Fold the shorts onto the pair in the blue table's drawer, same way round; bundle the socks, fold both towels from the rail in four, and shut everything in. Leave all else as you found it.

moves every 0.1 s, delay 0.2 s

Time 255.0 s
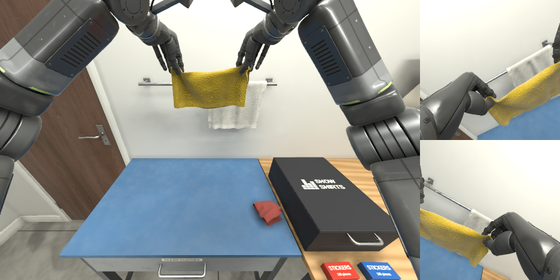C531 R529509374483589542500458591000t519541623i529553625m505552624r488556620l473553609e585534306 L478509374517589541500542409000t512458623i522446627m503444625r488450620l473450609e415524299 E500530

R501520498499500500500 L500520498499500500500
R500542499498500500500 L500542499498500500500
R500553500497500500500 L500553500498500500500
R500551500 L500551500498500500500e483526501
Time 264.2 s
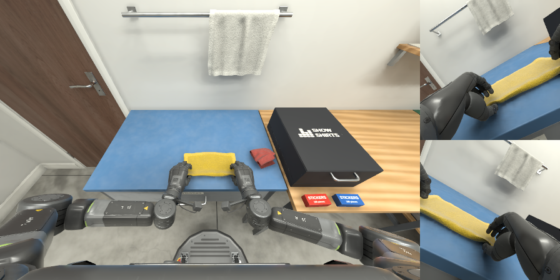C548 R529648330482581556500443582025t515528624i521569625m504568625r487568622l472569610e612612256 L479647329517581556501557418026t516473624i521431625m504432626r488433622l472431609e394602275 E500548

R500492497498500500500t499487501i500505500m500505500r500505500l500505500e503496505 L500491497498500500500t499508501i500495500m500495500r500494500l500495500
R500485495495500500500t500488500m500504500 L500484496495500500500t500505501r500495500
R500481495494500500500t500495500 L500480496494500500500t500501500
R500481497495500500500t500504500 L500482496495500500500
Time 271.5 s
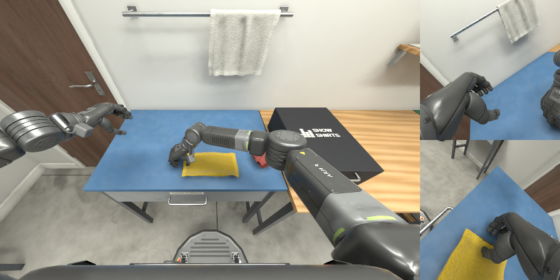C549 R469649341510599500401510499034t515523623i521572625m504572625r487569622l472571610e557582313 L425588347524589538485542411047t515484625i521423626m504422626r488422622l472420610e366553242 E500548

R504501499i500490498m500493499r500496500l500496500
R504501499t502516494i499490498m500492499r500495500l500495500
R504500499t502512496i499490498m500493499r500495500l500495500
R505500500m500495499r500495500l500495500
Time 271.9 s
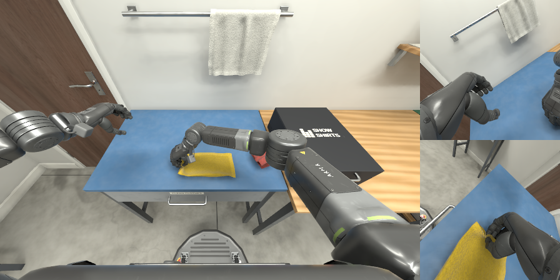C549 R470650341512599500401512499003t516544618i521560623m504564623r487566622l472568610e557581313 L425588347524589538485542411047t515484625i521423626m504422626r488422622l472420610e366553242 E500548

R505501500i500490497m500496499r500495500l500495500
R505501500t501509497i500490497m500496500r500495500l500495500
R505501500t501506498i500491498m500497500
Rt500504499i500492498
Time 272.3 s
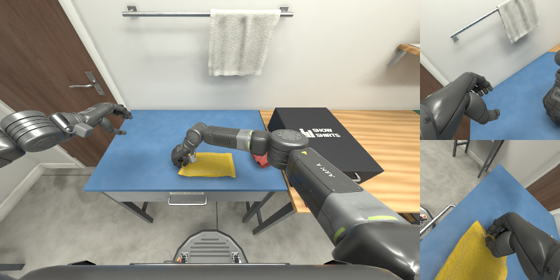C549 R471650341512599500401512499000t516546619i521559624m504559623r487560622l472561610e558581313 L425588347524589538485542411047t515484625i521423626m504422626r488422622l472420610e366553242 E500548

Rt500501500i500493498m500499500r500498500l500498499
Rt500501500i500494498r500498500
Rt500502500
R503502499t500505499i499492498m501498500
Rt501515493i499486495m501495498
Rt502517492i499485495m500494498r500499500l500499500
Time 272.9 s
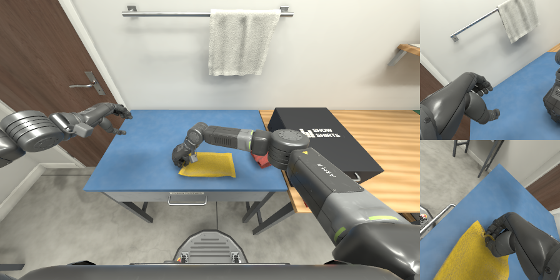C549 R472650341512599500401512499000t517545620i521559624m504558624r487556622l473557609e559581313 L425588347524589538485542411047t515484625i521423626m504422626r488422622l472420610e366553242 E500548

Rt502518491i499484494m500494498
Rt502519490i499483493m500494497r500498500
Rt502520490m501493497r500498500l500498500
Ri499483493
hold
Rt502520490i498482493r500499500
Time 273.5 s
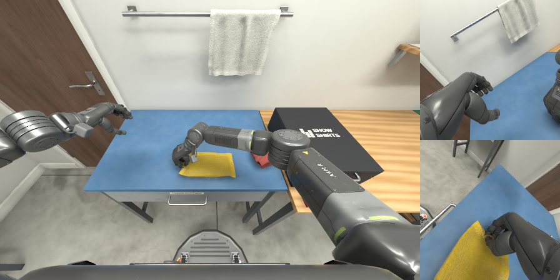C549 R472650341512599500401512499000t517547620i522558625m504556624r487554622l473556609e559581313 L425588347524589538485542411047t515484625i521423626m504422626r488422622l472420610e366553242 E500548

Rm500493497
Rr500499500l500499500
Rt502521489i497482493m500492497r500498500
hold
Rl500499500
Ri499481493
R503501500i499481492
R504496500t503522488m500492497l500499500
R505489499t503523488r500499500
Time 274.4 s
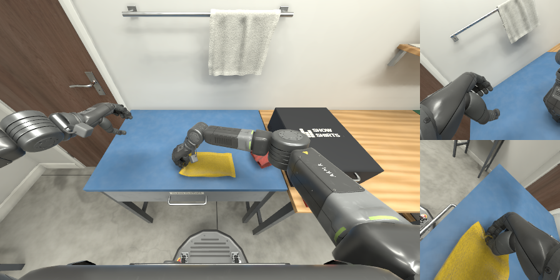C549 R472649341512599500401512499000t516546621i521557625m504555624r487551622l473553609e559581313 L425588347524589538485542411047t515484625i521423626m504422626r488422622l472420610e366553242 E500548

R504484499
R504482500i501481492
R504482500l500499500
R503483499r500499500
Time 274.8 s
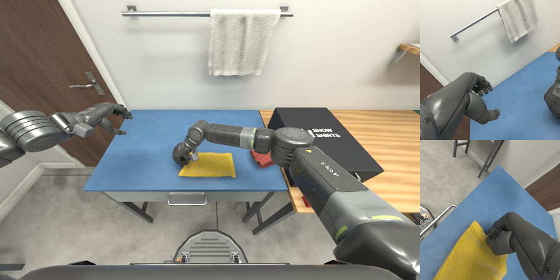C549 R473646341513599500401513499000t515547621i518556625m503554624r487551622l473552609e561579313 L425588347524589538485542410047t515484625i521423626m504422626r488422622l472420610e366553242 E500548

R502489499i504480492m502492497
hold
Rt504523488m501492496
Ri496480491r500499499l500499500
